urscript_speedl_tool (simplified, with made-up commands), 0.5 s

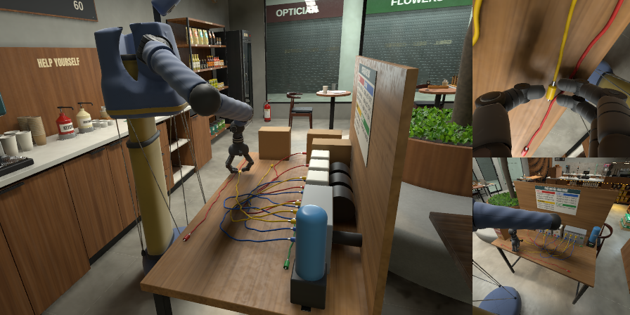R -12 620 1500, 0 100 7, -100 1 -8, 19, tips 0 -21 158, 15 20 160, -15 20 160. Base. Camera 637, -2 34 94, 100 5 0

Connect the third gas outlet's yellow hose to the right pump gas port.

speedl(in_tool([0.008, -0.024, 0.010, 0.01, 0.00, 0.18]), a=5)
rq_move(223)
set_thumb([0.000, 0.000, 0.000])
set_index([0.000, 0.000, 0.000])
set_middle([0.000, 0.000, 0.000])
set_base([0.000, 0.000, 0.000])
